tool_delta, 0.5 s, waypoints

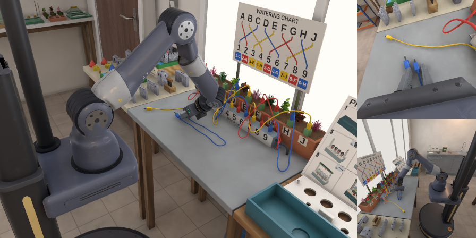R 42 695 1153, -48 70 54, 76 1 66, 26. Base. Camera 1532, 1 53 85, 100 -1 0

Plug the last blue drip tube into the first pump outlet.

R499500504499500501474 B500500500
